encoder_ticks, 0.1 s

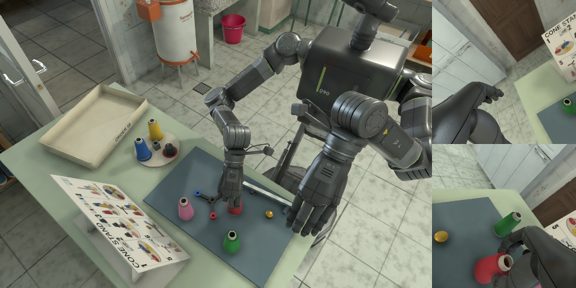R joints 53 31 -45 99 45 -80 21, 540 -129 92, 0 0 -100, 91 42 0, 35, tips 15 19 125, 24 70 126, 6 70 126, -10 40 66, -22 40 59. L joints 95 8 -46 65 43 -105 37, 603 72 380, 0 0 -100, -100 0 0, 96, tips 15 12 123, 21 -106 124, 4 -106 125, -13 -107 122, -28 -104 102. Torso joints 339. Camera 938 78 941, -51 -36 -78, -56 83 -1
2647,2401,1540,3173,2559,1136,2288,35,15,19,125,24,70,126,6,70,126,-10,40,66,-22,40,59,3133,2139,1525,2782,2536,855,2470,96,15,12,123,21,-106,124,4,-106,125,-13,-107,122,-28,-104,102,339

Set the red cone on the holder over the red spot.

2667,2413,1556,3187,2583,1107,2286,18,16,36,121,23,62,124,6,64,123,-10,40,63,-21,40,56,3133,2139,1525,2783,2536,855,2470,96,15,12,123,21,-106,124,4,-106,125,-13,-107,122,-28,-104,102,339
